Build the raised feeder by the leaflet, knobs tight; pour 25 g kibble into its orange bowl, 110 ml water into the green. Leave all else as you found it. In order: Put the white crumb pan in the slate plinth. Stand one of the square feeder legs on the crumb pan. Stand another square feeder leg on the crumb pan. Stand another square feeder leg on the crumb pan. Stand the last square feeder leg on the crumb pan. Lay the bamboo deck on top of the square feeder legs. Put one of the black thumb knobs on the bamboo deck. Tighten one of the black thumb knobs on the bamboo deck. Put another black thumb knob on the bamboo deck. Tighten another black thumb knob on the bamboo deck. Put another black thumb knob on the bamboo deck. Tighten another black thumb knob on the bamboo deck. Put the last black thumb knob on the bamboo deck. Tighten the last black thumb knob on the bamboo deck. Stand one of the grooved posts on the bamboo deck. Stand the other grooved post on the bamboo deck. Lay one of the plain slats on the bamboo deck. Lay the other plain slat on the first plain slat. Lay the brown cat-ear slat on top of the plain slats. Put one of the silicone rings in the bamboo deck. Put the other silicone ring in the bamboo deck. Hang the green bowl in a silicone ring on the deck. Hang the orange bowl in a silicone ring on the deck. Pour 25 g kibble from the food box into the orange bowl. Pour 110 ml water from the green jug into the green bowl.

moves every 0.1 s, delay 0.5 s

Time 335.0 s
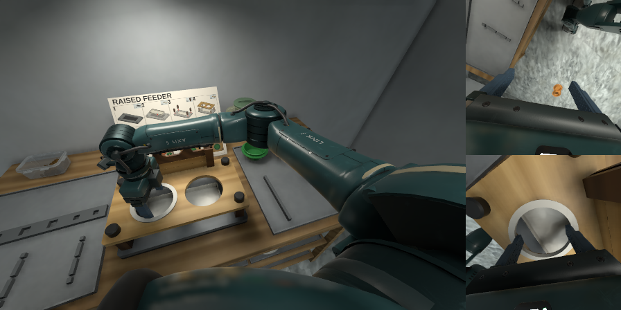C542 R438610314500600500488500599085e511553332 L388570219500600500567500426110e394546151 E468542

hold
hold
hold
hold
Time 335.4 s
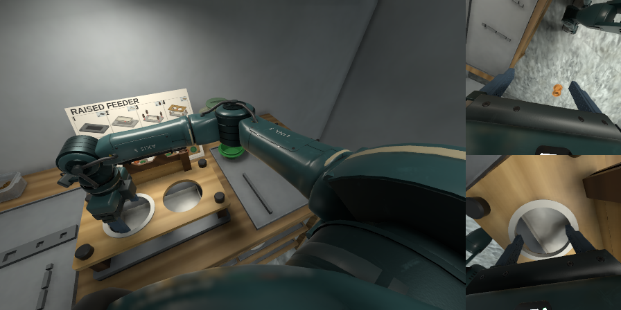C542 R433610309500600500481500598085e504553332 L389570211500600500572500431110e400546144 E464542

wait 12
R499500500500500500487
hold
R500498500499500500500
R500484500
R502469502
R513466507500502500500
R527473514500505500496
R540485522500507500500
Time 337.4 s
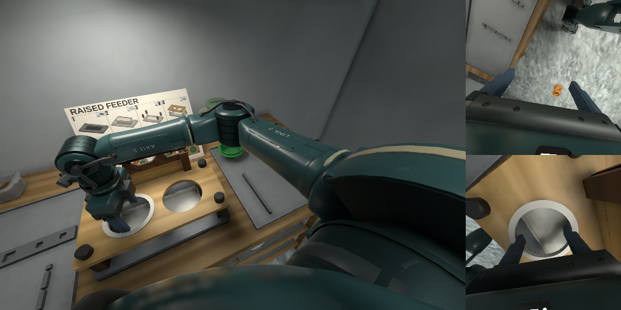C542 R432610309500600500481500598072e504553332 L389570211500600500572500431110e400546144 E464542

R547498525500508499500
R550505526500508499500
R550506526500508499500
R551505526500508500500
